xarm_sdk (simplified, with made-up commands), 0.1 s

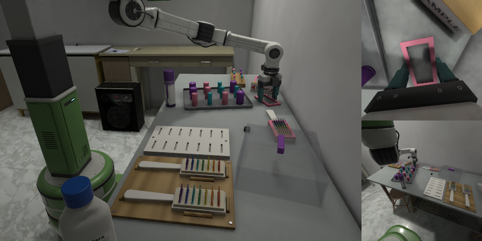R 924 174 862, 0 0 -100, 92 39 0, 67. Base. Camera 690 -987 1314, -15 88 -45, 99 15 -3
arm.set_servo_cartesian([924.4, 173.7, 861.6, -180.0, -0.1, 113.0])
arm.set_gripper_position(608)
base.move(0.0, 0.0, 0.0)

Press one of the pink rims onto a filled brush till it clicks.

arm.set_servo_cartesian([923.9, 173.9, 864.7, -180.1, -0.1, 113.0])
arm.set_gripper_position(558)
